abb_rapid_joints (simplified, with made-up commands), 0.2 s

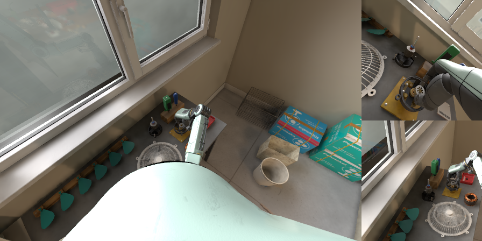R joints 21 18 82 34 -82 -63, 630 -86 95, 1 1 -100, 75 67 2, 14, tips 19 33 148, 21 79 150, 9 54 76, -13 51 68. Torso joints 766. Base. Head -8 56. Camera 101 -10 935, 56 -7 -83, -13 -99 0
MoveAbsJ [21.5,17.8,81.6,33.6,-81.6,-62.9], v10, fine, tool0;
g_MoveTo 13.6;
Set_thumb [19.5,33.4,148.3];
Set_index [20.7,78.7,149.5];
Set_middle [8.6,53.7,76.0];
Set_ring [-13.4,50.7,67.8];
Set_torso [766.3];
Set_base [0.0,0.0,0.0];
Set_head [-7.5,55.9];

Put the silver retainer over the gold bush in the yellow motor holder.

MoveAbsJ [21.2,17.0,80.8,33.7,-80.1,-63.6], v80, fine, tool0;
g_MoveTo 0.2;
Set_thumb [21.4,48.3,144.4];
Set_index [22.5,65.4,145.6];
Set_middle [8.6,53.7,75.9];
Set_ring [-13.4,50.3,68.4];
Set_head [-7.7,56.0];
